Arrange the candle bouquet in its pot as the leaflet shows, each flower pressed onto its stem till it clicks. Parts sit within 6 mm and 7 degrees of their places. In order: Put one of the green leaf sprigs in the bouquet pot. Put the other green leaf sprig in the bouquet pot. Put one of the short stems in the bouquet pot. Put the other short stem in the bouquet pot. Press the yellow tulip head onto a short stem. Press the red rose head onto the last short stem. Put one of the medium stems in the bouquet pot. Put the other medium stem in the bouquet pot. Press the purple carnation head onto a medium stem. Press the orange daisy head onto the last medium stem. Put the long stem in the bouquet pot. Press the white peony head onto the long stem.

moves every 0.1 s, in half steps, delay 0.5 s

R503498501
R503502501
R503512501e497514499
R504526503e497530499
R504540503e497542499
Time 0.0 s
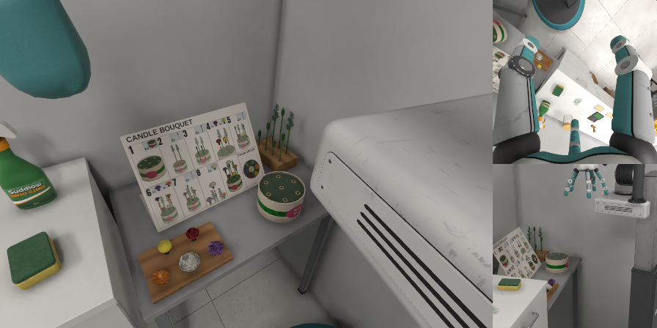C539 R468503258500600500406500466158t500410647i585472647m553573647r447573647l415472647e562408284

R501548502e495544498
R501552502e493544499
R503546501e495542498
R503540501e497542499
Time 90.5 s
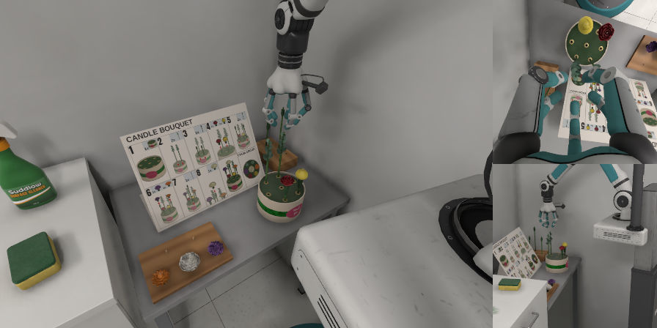C539 R529581410503600500401503513048t500468647i531490646m519526646r481526646l470491647e558456333

R491514599504506498500
R493520585504506498500
R495524568
R495526547502502499500
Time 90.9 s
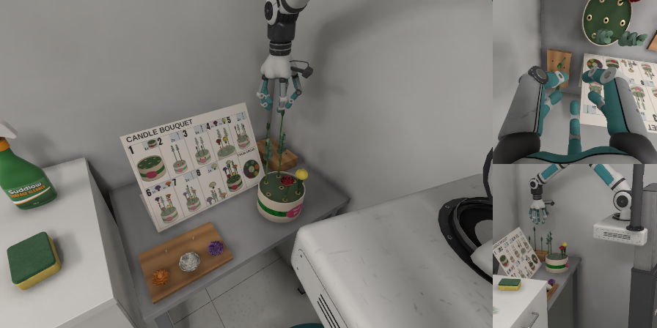C539 R526580432506600501402506520048t500468647i531490646m519526646r481526646l470491647e555467346

R498524526
R499516512
R502506504
hold
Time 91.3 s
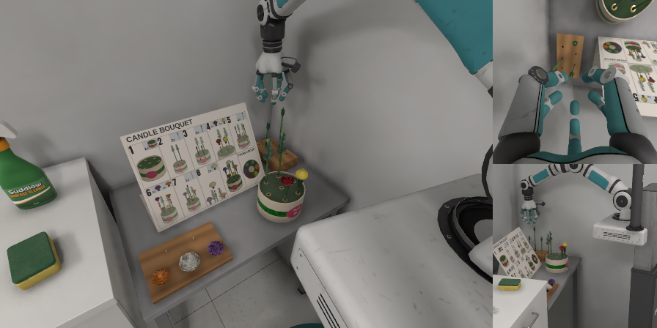C539 R524584452508600501403508525048t500468647i531490646m519526646r481526646l470491647e551484360

hold
hold
R504506498t500504500i497501500m499498501r502498500l504501500
R505518497501502502500t500505500i495501500m497497501r503496500l506502500
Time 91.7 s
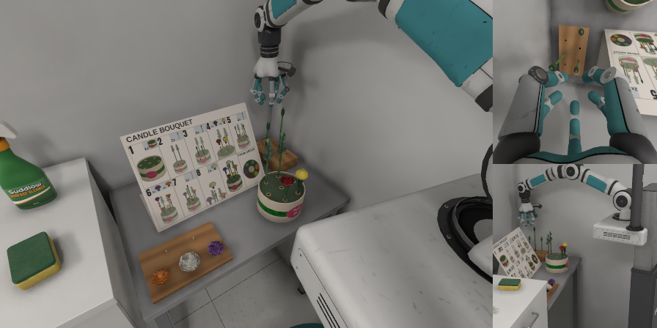C539 R523589458509600501404508525048t500468647i531490646m519526646r481526646l470491647e550495365

R505532497t500505500m497497500
R504544498t500505500i495501500m496495500r503496500l505501500
R504556498i495502500m497495500r503496500
R504564498t500504498i495502498m497495498r503496498l506502497
R502560499t500501500i499501500m499499500r501499500l501500500
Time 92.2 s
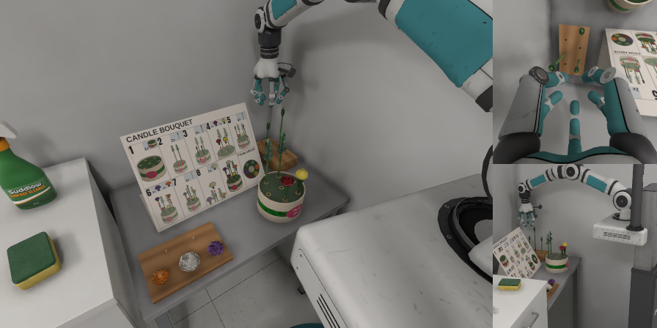C539 R524590458509600502404508526045t500470647i529491647m519525647r482525646l471491647e550495365

R501552497i499500500m499500500
R501540497i500500501r500500501
R503534496
R502526499
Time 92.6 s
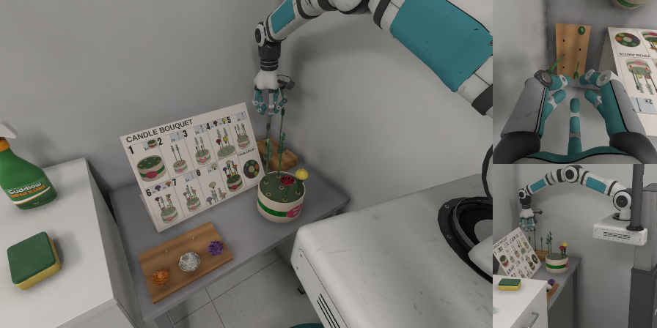C539 R524601458508600502404507526033t500476647i524492647m515520647r485520647l477492647e550499367

R502520499
R502510499
hold
hold
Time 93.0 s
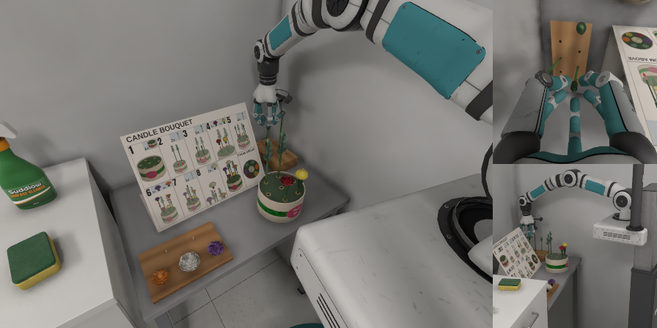C539 R524612458508600502404507526032t500476647i522493646m514520647r486519647l478492647e549505369

hold
hold
Rt500502500i498501500m499498500r501499500l502501500
Rt500505500i495502500m497496500r503496500l505502500
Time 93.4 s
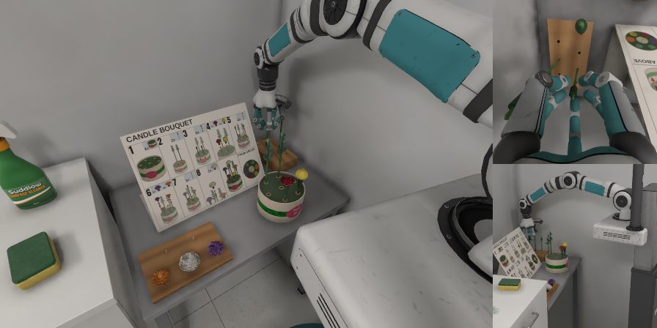C539 R524616458508600502404507526031t500476647i522493647m514520647r486519647l478492647e549509369

Rt500505500m497496500l506502500
Rt500506500i495502500m497495500r503496500l506502500
Rt500505500i495502500m497495500r503496500l506502500
Rt500505500i495501500m497495500r503496500l506502500
Rt500506500i494501500m497495500r503496500l506502500
Rt500506500i494502500m497495500r503495500l507502499
Ri494502500m499498500r503495500l503501499
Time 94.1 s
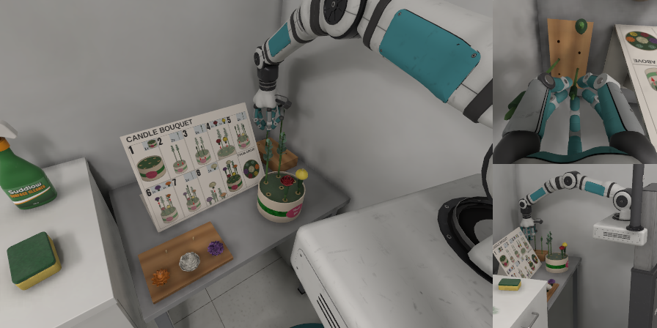C539 R524616458508600502404507526024t500480647i519494647m512517647r488516647l481494647e549508369

Rt500503498i497501498m498497498r502498498l505501497
Rt500509495i488503492m492489492r507491493l513504492
Rt500515490i480506485m487482485r512484486l522507485
R502496499t500518488i475508482m484478482r515480483l526508481
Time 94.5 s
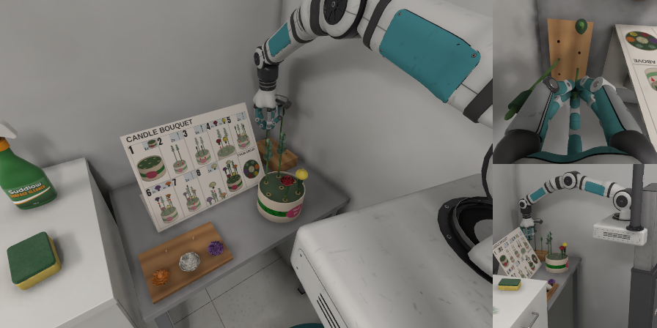C539 R524616458508600502404507526013t500487647i513496647m508512647r491512647l487496648e549508369

R504486498
R504474498i477507483m485479483l525508482
R502460499
R501450497
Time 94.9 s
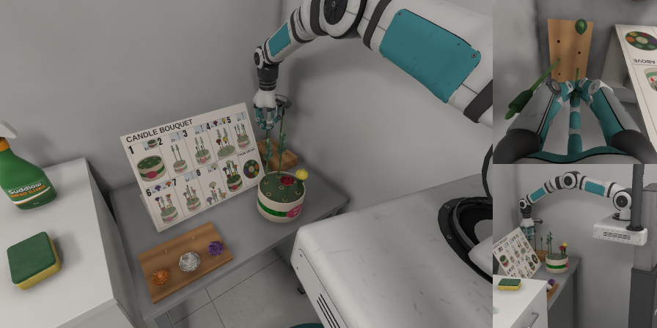C539 R524615458508600502404507526009t500488647i512496647m508511648r492511647l489496648e549509369

R501444497
R503440496
R502428495
R502416486
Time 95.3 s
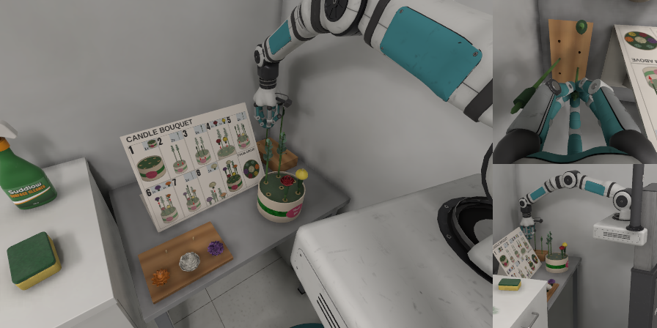C539 R524613458508600502404507526007t500490646i511497647m507510647r493510646l490497647e549507369

R500410462
R500410439
R499414424
R499420417
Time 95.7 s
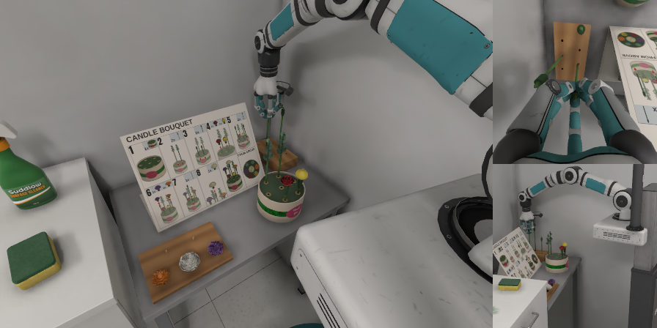C539 R524602458508600502404507526007t500490646i511497646m507510647r493510646l490497647e549500367

R500426414
R499428412
R498430411
R498432409
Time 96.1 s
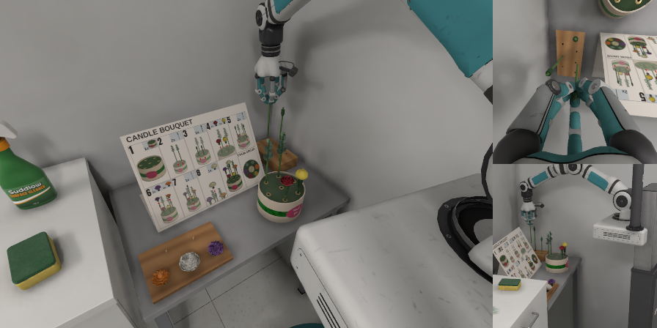C539 R524584451508600503404507526007t500490646i511497646m507510647r493510646l490497647e551484359

R498436406
R497440403
R497446400l524509483
R498452397
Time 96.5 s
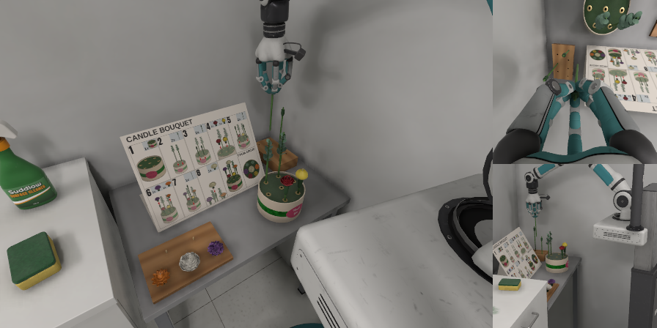C539 R523568433508600503404507526007t500490646i511497646m507510647r493510646l490497647e553465344

R499468394498498501500
R499490394
R500532414
R500572439
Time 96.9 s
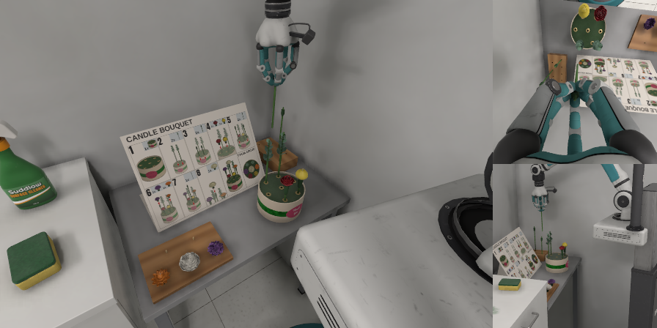C539 R522555413508600503404507526007t500490646i511497646m507510647r493510646l490497647e558453327

R499598469
R501606488
R504606498
R504600500
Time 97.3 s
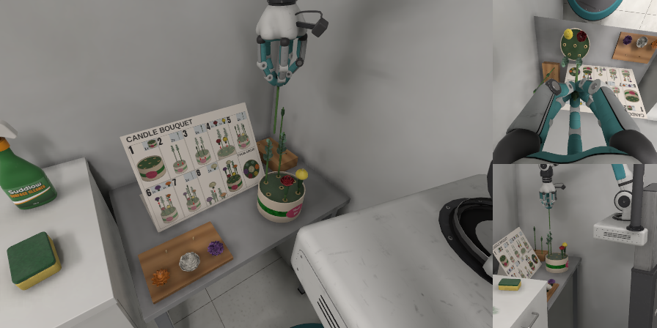C539 R521548391507600503404506525007t500490646i511497646m507510647r493510646l490497647e564445309

R504586500
R504568500
R504546498
R504530498
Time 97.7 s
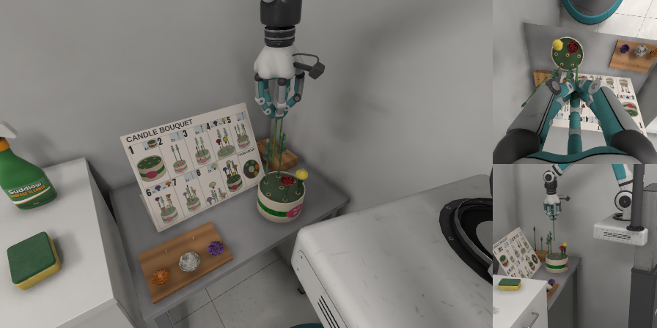C539 R521567383508600502404507525007t500490646i511497646m507510647r493510646l490497647e561446312

R504514498
hold
hold
R502498499
